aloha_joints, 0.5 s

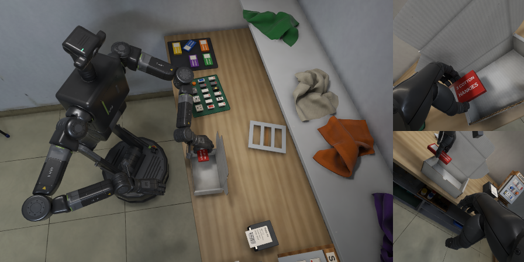R joints 35 82 -52 129 61 -44 22, 368 -280 971, 3 2 -100, 87 50 4, 79, tips 15 0 124, 21 94 126, 4 94 125, -13 94 122, -28 95 107. L joints 76 9 -94 81 41 -89 104, 530 8 926, -1 0 -100, -89 -46 1, 53, tips 15 -12 125, 20 -80 125, 4 -80 125, -13 -79 121, -28 -77 109. Torso joints 375. Base. Camera 649 -555 2234, -13 45 -88, 94 33 3
[1.323, 0.160, -1.649, 1.413, 0.716, -1.558, 1.807, 0.55, 0.015, -0.012, 0.125, 0.020, -0.080, 0.125, 0.004, -0.080, 0.125, -0.013, -0.079, 0.121, -0.028, -0.077, 0.109, 0.616, 1.438, -0.907, 2.249, 1.060, -0.768, 0.389, 0.82, 0.015, 0.000, 0.124, 0.021, 0.094, 0.126, 0.004, 0.094, 0.125, -0.013, 0.094, 0.122, -0.028, 0.095, 0.107, 0.375, 0.000, 0.000, 0.000]

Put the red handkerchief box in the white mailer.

[1.246, -0.154, -1.643, 0.871, 0.670, -1.365, 1.678, 0.40, 0.015, -0.025, 0.123, 0.020, -0.073, 0.125, 0.004, -0.076, 0.124, -0.013, -0.078, 0.121, -0.028, -0.076, 0.109, 0.618, 1.436, -0.906, 2.252, 1.057, -0.773, 0.393, 0.82, 0.015, 0.000, 0.124, 0.021, 0.094, 0.126, 0.004, 0.094, 0.125, -0.013, 0.095, 0.122, -0.028, 0.095, 0.107, 0.375, 0.000, 0.000, 0.000]
